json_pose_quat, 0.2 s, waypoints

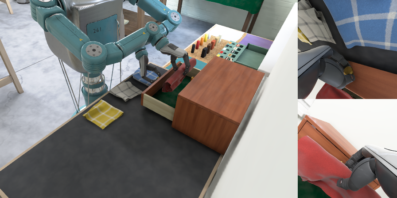R 589 55 167, 41 2 -91, 91 4 42, 23, tips 14 21 125, 20 59 126, 4 59 127. L 471 57 63, 93 26 -26, -5 78 62, 2, tips 15 -36 123, 20 -60 125, 5 -47 121. Base. Camera 926 -669 687, -43 61 -67, 78 62 6
{"right": {"position": [0.589, 0.055, 0.167], "rotation": [0.147, 0.674, 0.708, 0.154], "gripper": 0.023, "thumb": [0.014, 0.021, 0.125], "index": [0.020, 0.059, 0.126], "middle": [0.004, 0.059, 0.127]}, "left": {"position": [0.471, 0.057, 0.063], "rotation": [0.537, 0.165, 0.777, 0.284], "gripper": 0.002, "thumb": [0.015, -0.036, 0.123], "index": [0.020, -0.060, 0.125], "middle": [0.005, -0.047, 0.121]}, "base": [0.000, 0.000, 0.000]}

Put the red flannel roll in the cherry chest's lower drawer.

{"right": {"position": [0.589, 0.062, 0.167], "rotation": [0.150, 0.673, 0.706, 0.159], "gripper": 0.008, "thumb": [0.016, 0.047, 0.118], "index": [0.020, 0.044, 0.120], "middle": [0.005, 0.051, 0.123]}, "left": {"position": [0.469, 0.055, 0.064], "rotation": [0.535, 0.167, 0.779, 0.281], "gripper": 0.000, "thumb": [0.019, -0.061, 0.111], "index": [0.020, -0.038, 0.116], "middle": [0.005, -0.045, 0.121]}}
